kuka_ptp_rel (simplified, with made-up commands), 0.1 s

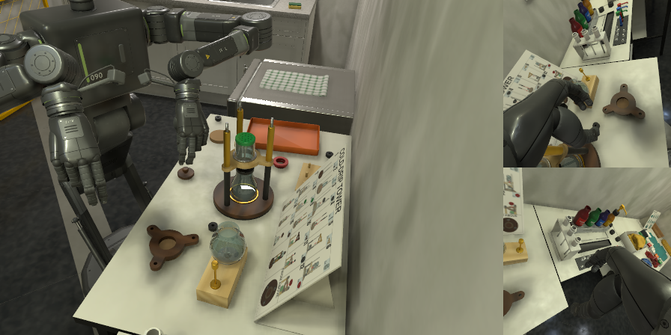R joints 84 54 -63 114 -121 101 -111, 479 -268 342, 0 0 -100, 94 -34 0, 69, tips 16 5 124, 21 90 125, 4 89 125, -10 40 66, -21 39 60. L joints 94 31 -95 119 61 -64 73, 408 -11 249, -7 -13 -99, -90 44 1, 39, tips 15 -20 124, 24 -74 125, 6 -74 125, -10 -40 66, -21 -39 60. Torso joints 380. Base. Camera 1048 -465 803, -52 60 -61, 73 68 4

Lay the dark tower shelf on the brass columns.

R: GRIP(69.3)
L: PTP_REL {A1 -1.82, A2 -2.37, A3 -1.96, A4 -1.25, A5 -3.56, A6 0.47, A7 0.25}
L: GRIP(38.6)
